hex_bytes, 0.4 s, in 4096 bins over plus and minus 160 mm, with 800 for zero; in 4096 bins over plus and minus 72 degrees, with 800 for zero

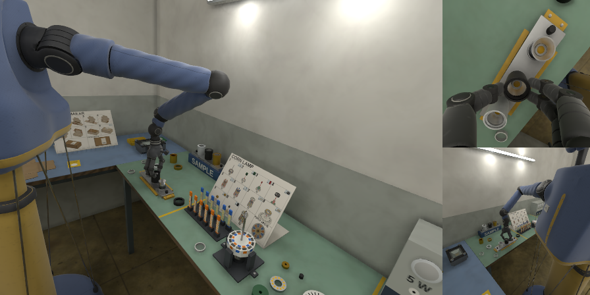R -330 647 1185, 1 100 0, -36 0 -93, 43, tips 0 -33 176, 15 32 178, -15 32 178. Base. Camera 730, 4 36 93, 100 -10 0

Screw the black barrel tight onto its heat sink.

8107FB80480C7F5C98D0D800800800800800800800800800800800800
